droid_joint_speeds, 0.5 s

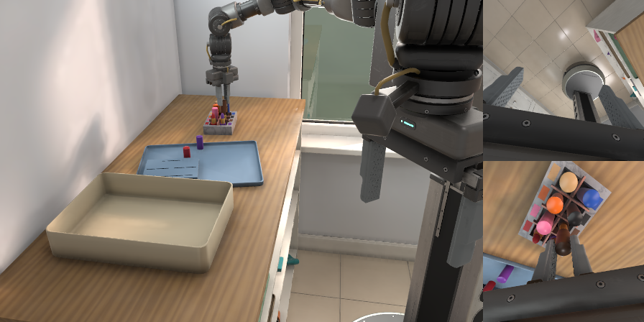R joints 78 90 -103 66 -67 10 -35, 275 -772 969, 0 0 -100, -97 -23 0, 21. L joints 132 35 -134 83 -78 35 128, 562 394 1259, 0 0 -100, 0 -100 0, 110. Torso joints 865. Base. Camera 868 657 1519, -37 -81 -46, -90 43 -3

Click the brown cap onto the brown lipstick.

[-0.17, -0.08, -0.11, -0.06, 0.26, 0.11, 0.08, 1.00, 0.00, 0.00, 0.00, 0.00, 0.00, 0.00, 0.00, 0.00, 0.000, 0.000, 0.000, 0.000]
